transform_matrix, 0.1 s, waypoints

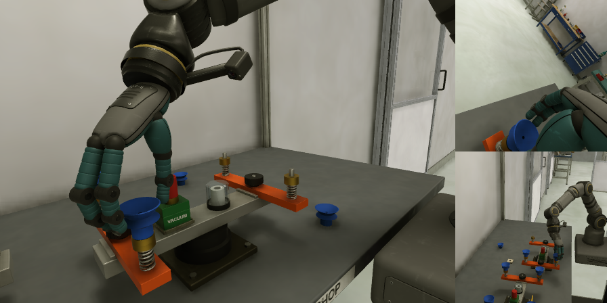R 287 430 145, 0 0 -100, -40 92 0, 47, tips 12 9 104, 18 69 105, 3 68 105. Base. Camera 58 506 247, 76 -61 -23, -63 -77 -6
matrix: -0.918 -0.396 0.001 0.287 -0.396 0.918 -0.002 0.430 0.000 -0.002 -1.000 0.145; gripper: 0.047; thumb: 0.012 0.009 0.104; index: 0.018 0.069 0.105; middle: 0.003 0.068 0.105
base: 0.000 0.000 0.000

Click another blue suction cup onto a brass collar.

matrix: -0.918 -0.396 0.001 0.287 -0.396 0.918 -0.001 0.430 0.000 -0.002 -1.000 0.146; gripper: 0.031; thumb: 0.013 0.020 0.104; index: 0.018 0.058 0.105; middle: 0.003 0.063 0.105
base: 0.000 -0.001 0.000
